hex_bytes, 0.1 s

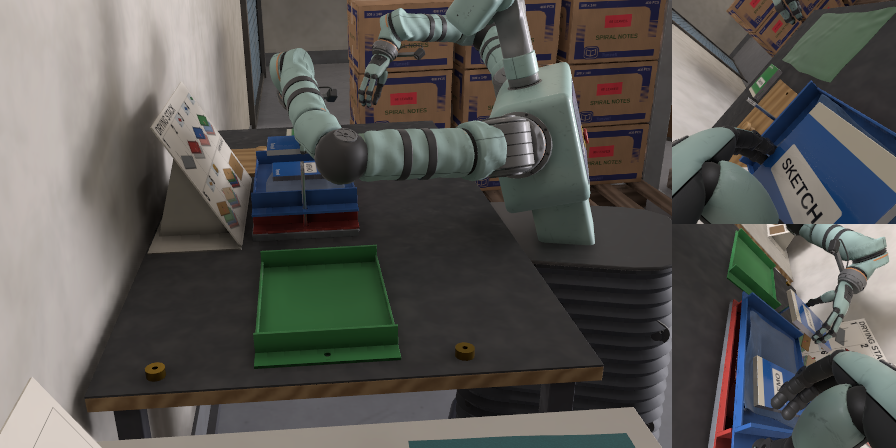R 74 426 1768, -17 99 -1, -51 -10 -85, 27, tips 12 20 104, 18 59 105, 4 60 105. L -87 449 1504, 0 100 0, 6 0 -100, 81, tips 13 13 102, 18 -95 100, 3 -95 102. Base. Camera 1444, -1 39 92, 100 3 0

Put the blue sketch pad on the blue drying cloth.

800800800800800800A8E8008008008008008008008008008087DF875800800800000800800800800800800800800800800800800
